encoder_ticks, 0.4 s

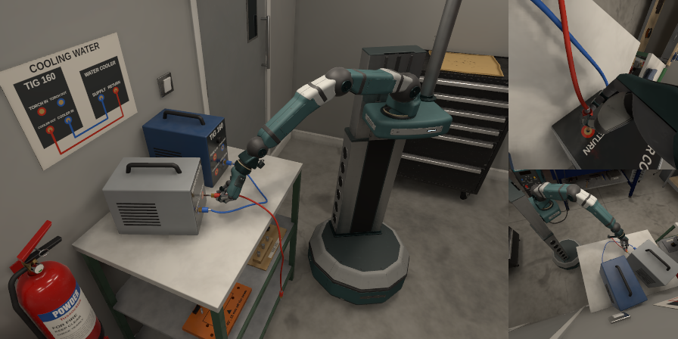R joints 68 69 56 12 -88, 318 -744 931, -37 -71 -60, 90 -10 -43, 4, tips 15 34 124, 16 60 125, 7 45 63. Torso joints 720. Base. Camera 1254 -654 1725, -81 4 -59, 7 100 -3
2827,2833,2689,2186,1045,4,15,34,124,16,60,125,7,45,63,720,0,0,2048

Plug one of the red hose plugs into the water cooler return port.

2827,2833,2689,2186,1045,0,18,70,106,23,24,105,6,44,63,720,0,0,2048
